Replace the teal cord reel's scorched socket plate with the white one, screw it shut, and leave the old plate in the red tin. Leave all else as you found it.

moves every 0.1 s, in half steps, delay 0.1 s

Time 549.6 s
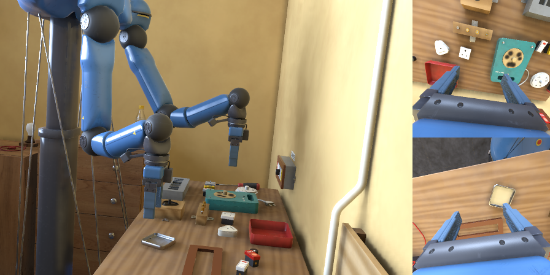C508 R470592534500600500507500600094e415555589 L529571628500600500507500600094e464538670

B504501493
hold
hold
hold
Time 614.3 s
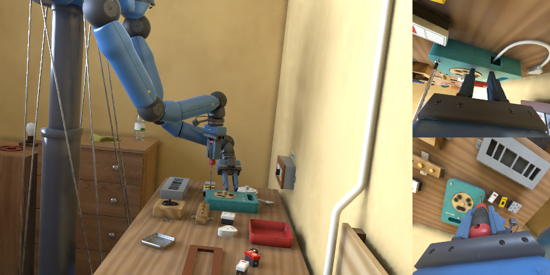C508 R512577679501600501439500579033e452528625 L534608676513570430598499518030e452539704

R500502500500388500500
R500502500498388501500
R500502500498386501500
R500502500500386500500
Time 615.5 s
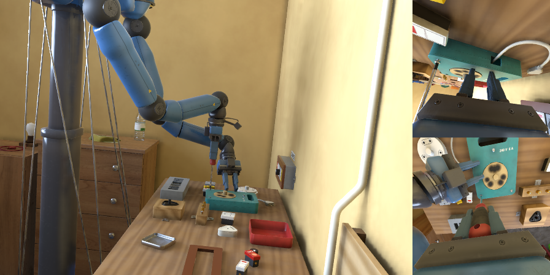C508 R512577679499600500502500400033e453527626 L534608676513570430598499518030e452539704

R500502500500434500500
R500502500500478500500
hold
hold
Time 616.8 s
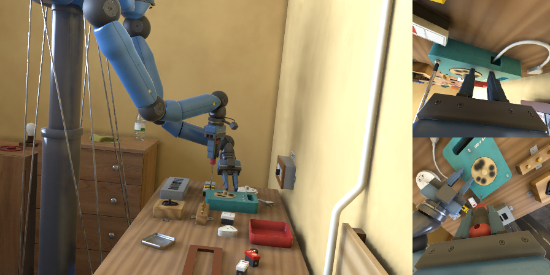C508 R512576679499600501443500418033e453527625 L534608676513570430598499518030e452539704

R500500500500612500500
R500500500500612500500
R500500500500612500500
R500500500500612500500
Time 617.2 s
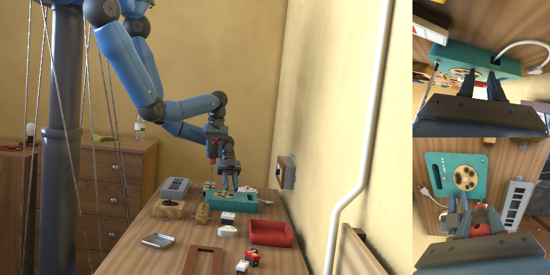C508 R512577679500600501401500489033e453527625 L534608676513570430598499518030e452539704

R500500500500614500500
R500500500500614500500
R500498500500614500500
R500498500501612502500
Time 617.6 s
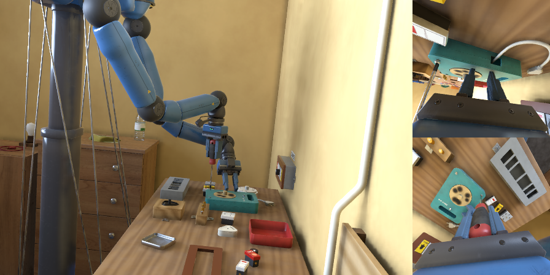C508 R512577679501600501421501561033e452528625 L534608676513570430598499518030e452539704

R500500500500612500500
R502500499500614500500
R500500500500614500500
R500498500500612500500
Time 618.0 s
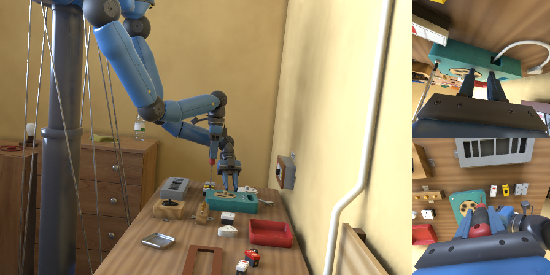C508 R512577678501600500507500600033e452527625 L534608676513570430598499518030e452539704

R500498500500612500500
R500500500500614500500
R500500500500606500500
R500502500500564500500
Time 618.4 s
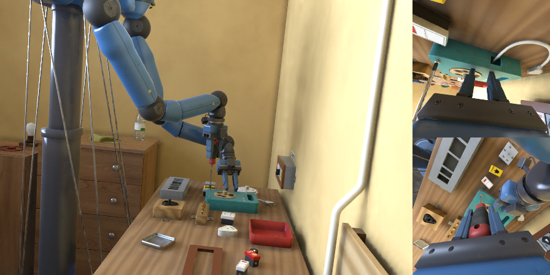C508 R512577678500600499574500568033e453527626 L534608676513570430598499518030e452539704

R500506500500514500500
R500506500500456500500
R500502500500410500500
R500502500500390500500
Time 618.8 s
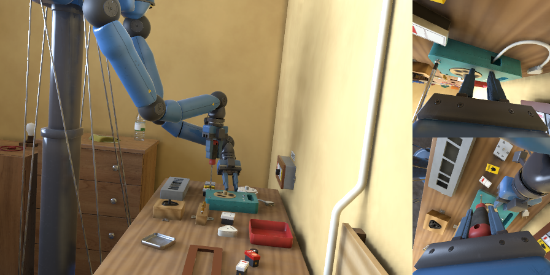C508 R512577679501600499582500557033e453527626 L534608676513570430598499518030e452538704

R500502500500386500500
R500502500500386500500
R500502500500386500500
R500502500500386500500
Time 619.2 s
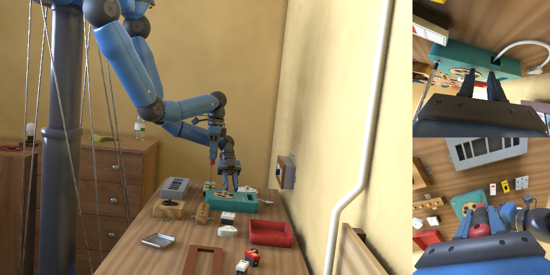C508 R512577679502600500500500600033e452527625 L534608676513570430598499518030e452539704

R500502500500386500500
R500502500500386500500
R500502500500388500500
R500502500500388500500
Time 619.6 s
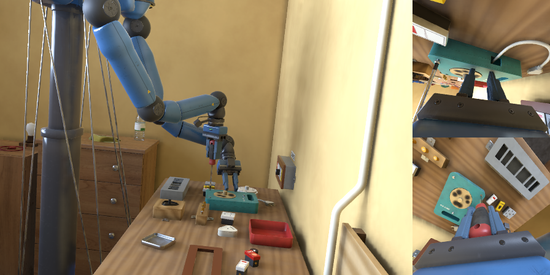C508 R512577679501600501423500564033e452528625 L534608676513570430598499518030e452539704

R500502500500386500500
R500502500500386500500
R500502500500388500500
R500502500500388500500
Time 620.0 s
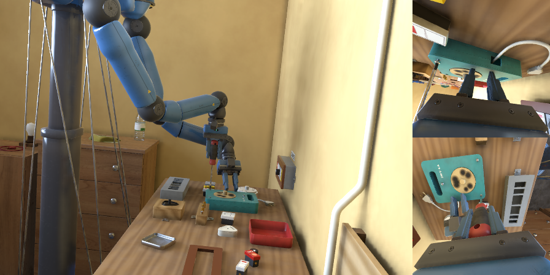C508 R512577679500600502402500483033e452527625 L534608676513570430598499518030e452539704

R500502500500386500500
R500502500500386500500
R500502500500386500500
R500502500500386500500
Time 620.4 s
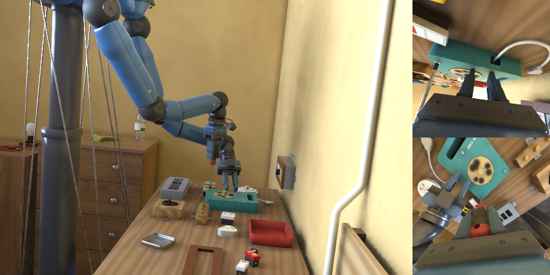C508 R512577679499600501450500414033e453527625 L534608676513570430598499518030e452539704

R499502498500388500500
R499502498500388500500
R500502500500394500500
R500502500500434500500
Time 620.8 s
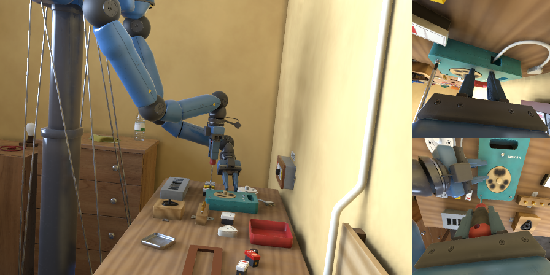C508 R512577678499600500523500403033e453527626 L534608676513570430598499518030e452539704

R500502500500478500500
hold
hold
R500498500
R500496500500508500500
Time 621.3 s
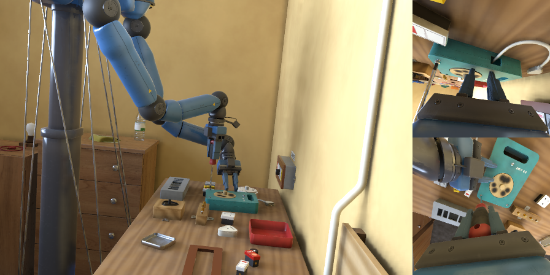C508 R512577678499600500550500414033e453527626 L534608676513570430598499518030e452539704

R500496500500546500500
R500496500500584500500
R500498500500600500500
R501498502500604500500
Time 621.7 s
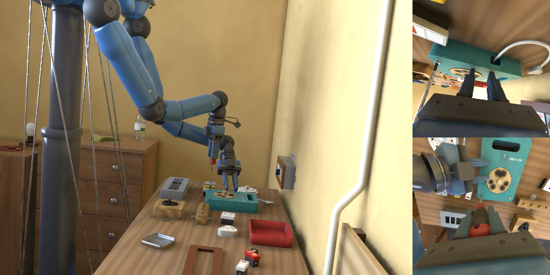C508 R512577678499600500528500404033e453527625 L534608676513570430598499518030e452539704

R501498502500604500500
R500500500500604500500
R500500500500604500500
R502500499500604500500
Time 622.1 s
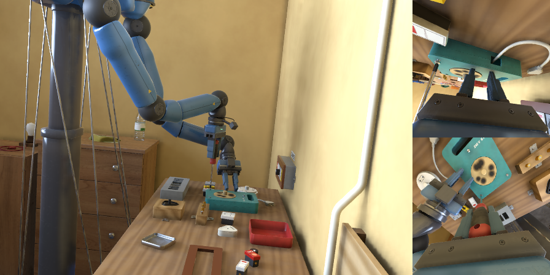C508 R512576679499600501443500418033e453527625 L534608676513570430598499518030e452539704

R502500499500604500500
R500500500500604500500
R500500500500604500500
R500500500500604500500
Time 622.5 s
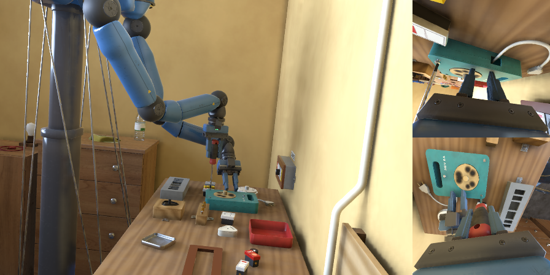C508 R512576678500600501403501475033e452527625 L534608676513570430598499518030e452539704

R500498500501604502500
R500498500501604502500
R500500500500606500500
R500500500500598500500
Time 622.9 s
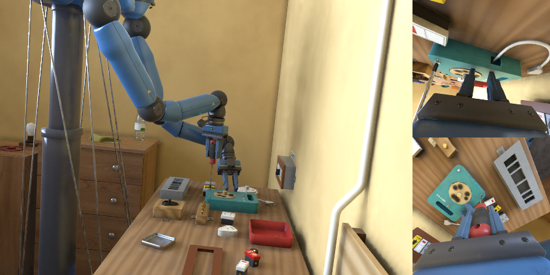C508 R512576678501600501420500560033e452528625 L534608676513570430598499518030e452539704

R500504500500560500500
R500506500500514500500
R500506500500464500500
R500502500498426501500
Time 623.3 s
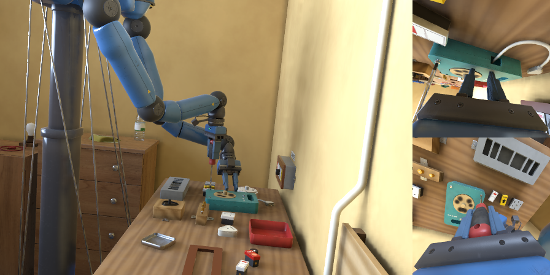C508 R512577679501600501455500589033e452528625 L534608676513570430598499518030e452539704

R500502500500410500500
R500504500500406500500
R500502500500408500500
R500502500500408500500
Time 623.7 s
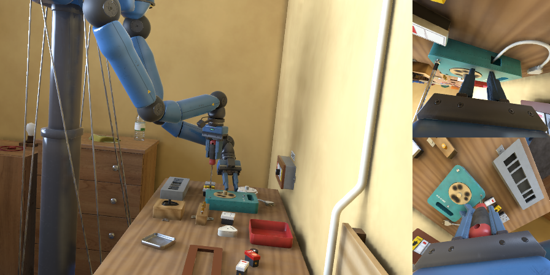C508 R512577679501600501411500545033e452528625 L534608676513570430598499518030e452539704

R500502500500406500500
R500504500500408500500
R500504500500408500500
R499502498500414500500
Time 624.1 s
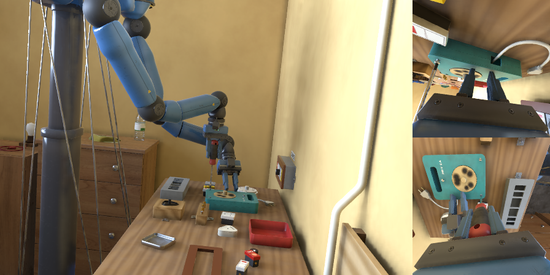C508 R512577679500600501403500477033e453527625 L534608676513570430598499518030e452539704

R500502500500446500500
R502504499
hold
hold
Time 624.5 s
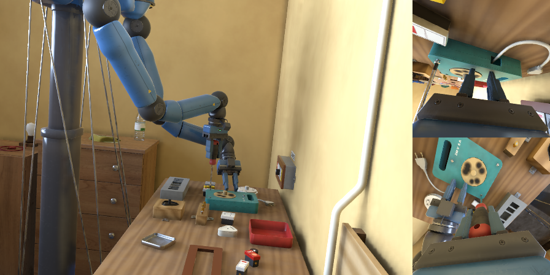C508 R512577679499600501421500439033e453527625 L534608676513570430598499518030e452539704

R500488500500516500500
R501474497498536501500
R502470490498566501500
R503476480498592501500
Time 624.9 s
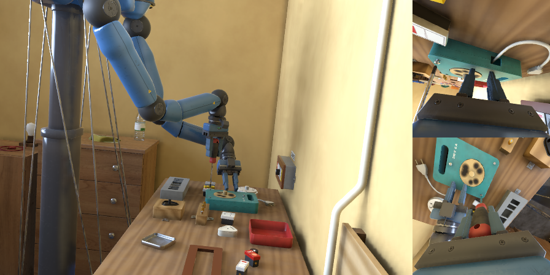C508 R512575679499600501416500446033e453527625 L534608676513570430598499518030e452539704

R501488472498604501500
R500496470498606501500
R501498472498606501500
R502498474498606501500
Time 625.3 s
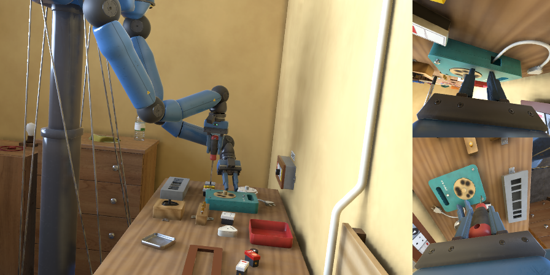C508 R512571673499600501403499524033e452529622 L534608676513570430598499518030e452539704

R502500474498606501500
R501500475498606501500
R501498475497606499500
R500500473497606499500
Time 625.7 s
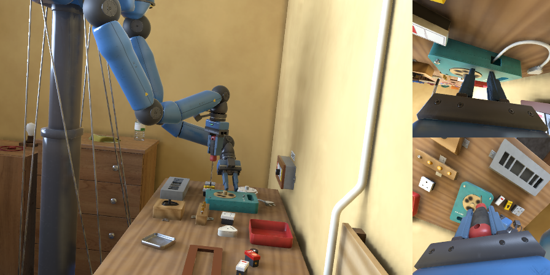C508 R512571668499600500442499581033e451530619 L534608676513570430598499518030e452539704

R500500473498606501500
R500500473500608500500
R498498474499608498500
R498500474497606499500
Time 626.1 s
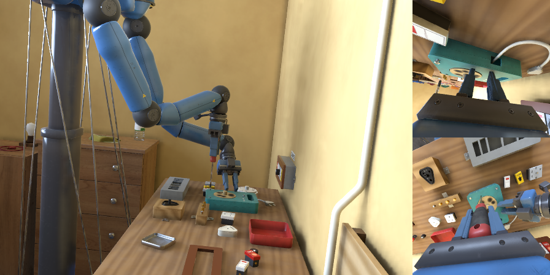C508 R512571661499600500530500595033e450532616 L534608676513570430598499518030e452539704

R500500473497606499500
R499500471499606498500
R498498470499606498500
R497500468500602500500
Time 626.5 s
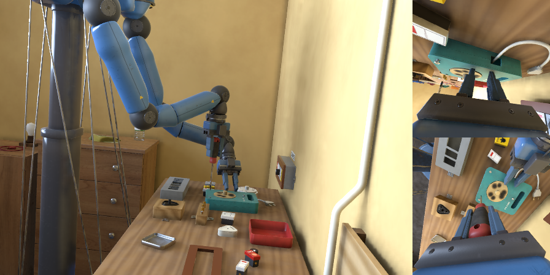C508 R512571655500600499590501543033e448534613 L534608676513570430598499518030e452539704

R496504471499582498500
R497506477499560498500
R500502487500534500500
hold
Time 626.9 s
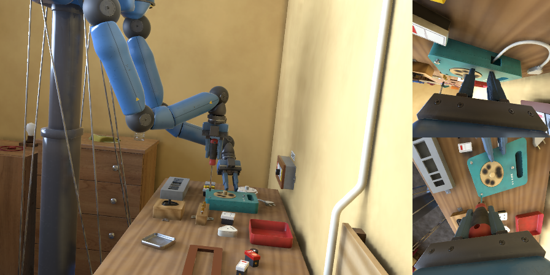C508 R511572649500600499598500481033e445536610 L534608676513571430598499518030e452539704

hold
R501500502
hold
hold
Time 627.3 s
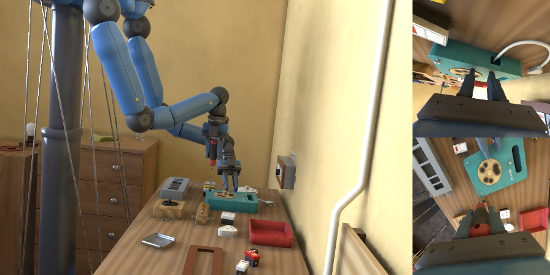C508 R511572648500600499597500477033e445536609 L534608676513570430598499518030e452539704

R502510504500496500500
R503522505500492500500
R502522504
R503516501500498500500
R501514502
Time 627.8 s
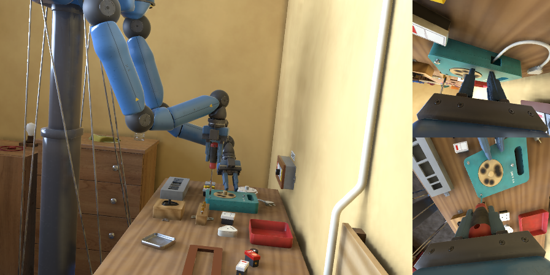C508 R511575649500600499598500480033e445536609 L534608676513570430598499518030e452539704

R500512500
R500508500
hold
hold
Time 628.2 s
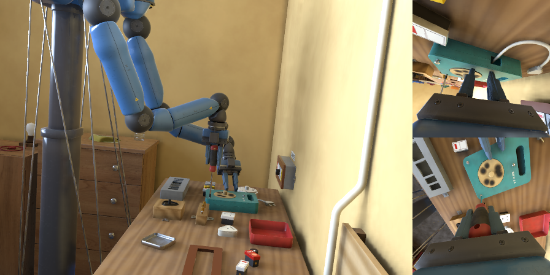C508 R512578649499600499598500481033e445536609 L534608676513570430598499518030e452538704

R500502500500452500500
R500502500500402500500
R500502500500386500500
R502502499500386500500
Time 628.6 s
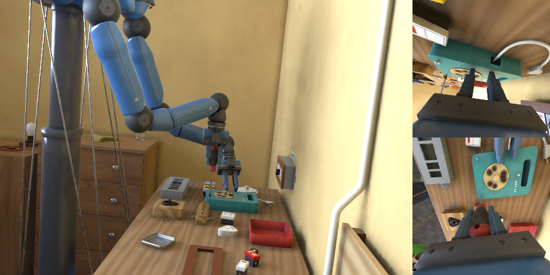C508 R512578649500600499600500506033e445536609 L534608676513570430598499518030e452539704

R502502499500386500500
R502502499500386500500
R500502500500386500500
R500502500500386500500
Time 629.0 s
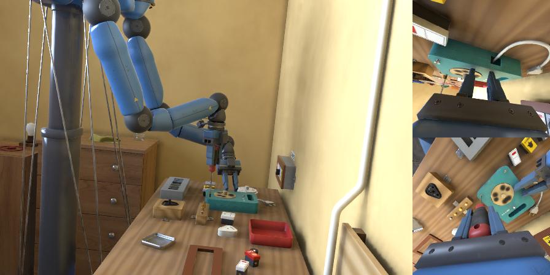C508 R512578649501600499550500586033e444536609 L534608676513570430598499518030e452539704

R502502499500386500500
R502502499500386500500
R500502500500386500500
R500502500500386500500
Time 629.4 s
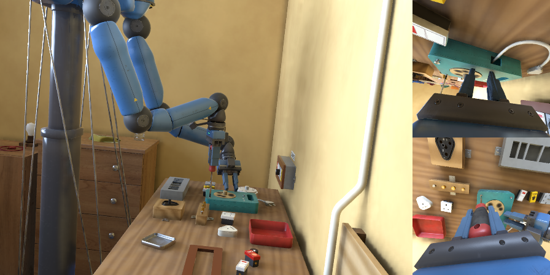C508 R512578649501600500477500597033e444536609 L534608676513570430598499518030e452539704

R500502500500386500500
R500502500500386500500
R500502500500386500500
R500502500500386500500
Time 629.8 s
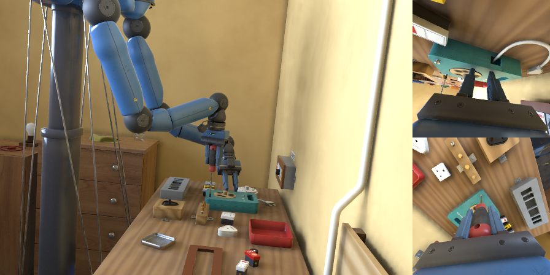C508 R512578649501600501411500545033e444536609 L534608676513570430598499518030e452539704

R502502499500386500500
R502502499500386500500
R500502500500386500500
R500502500502386499500
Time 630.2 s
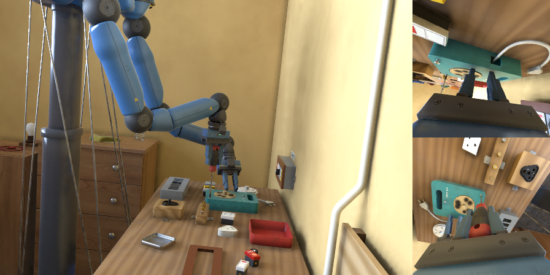C508 R512578649499600501413500451033e445536609 L534608676513570430598499518030e452539704

R500502500502386499500
R500502500500386500500
R502502499500386500500
R502502499500392500500
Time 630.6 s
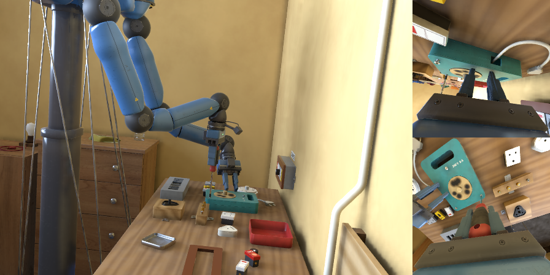C508 R511578649499600500481500402033e445536609 L534608676513571430598499518030e452539704

R500502500502434499500
R500502500502478499500
R500502500500496500500
hold
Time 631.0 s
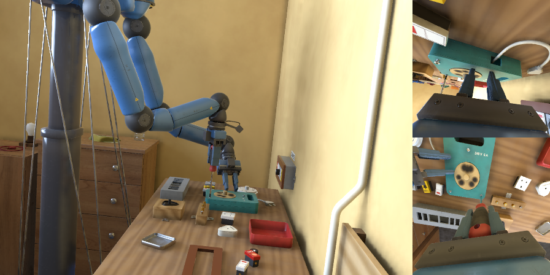C508 R511578649499600500532500405033e445536609 L534608676513570430598499518030e452539704

hold
R500498500
R500496500500508500500
R500496500500548500500
R500496500500592500500
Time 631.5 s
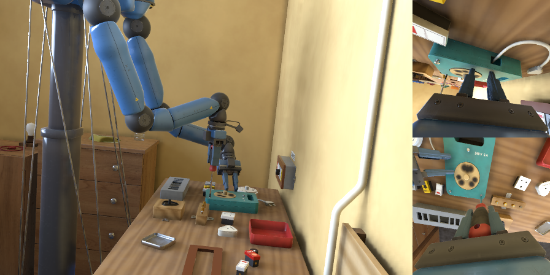C508 R511577649499600500530500405033e445536609 L534608676513570430598499518030e452539704

R502498499500610500500
R502500499500612500500
R500500500500614500500
R501498502500614500500
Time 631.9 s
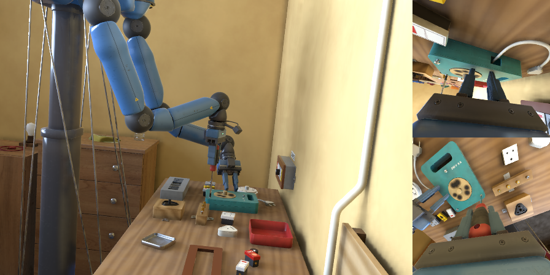C508 R512577649499600501455500411033e445536609 L534608676513570430598499518030e452539704

R501498502500612500500
R500498500500612500500
R500500500498612501500
R502500499498612501500
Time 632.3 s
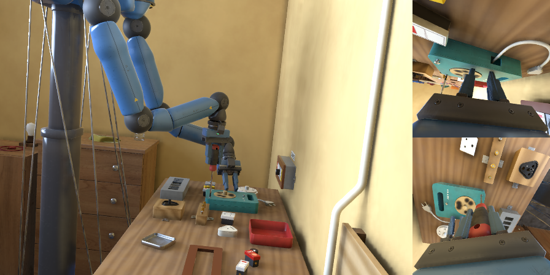C508 R511577649500600502403500477033e444536609 L534608676513570430598499518030e452539704

R502500499500612500500
R500498500500614500500
R500498500500614500500
R500500500500614500500
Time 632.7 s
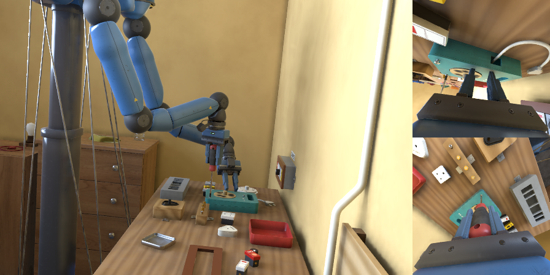C508 R512577649500600501419500559033e444536609 L534608676513570430598499518030e452539704

R500500500500612500500
R500500500500612500500
R500498500500612500500
R500498500500614500500
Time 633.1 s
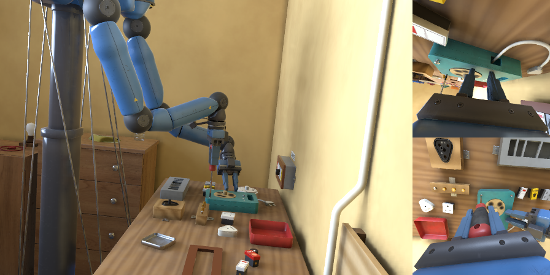C508 R512577649501600500482500598033e444536609 L534608676513570430598499518030e452539704

R500500500500614500500
R500500500500614500500
R500498500500612500500
R500500500500604500500
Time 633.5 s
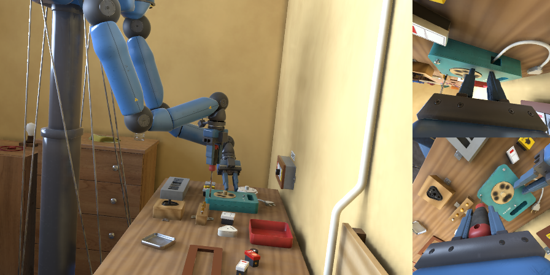C508 R512577649501600499572500569033e445536609 L534608676513570430598499518030e452539704

R500504500500566500500
R500506500500514500500
R500504500500454500500
R500504500500408500500
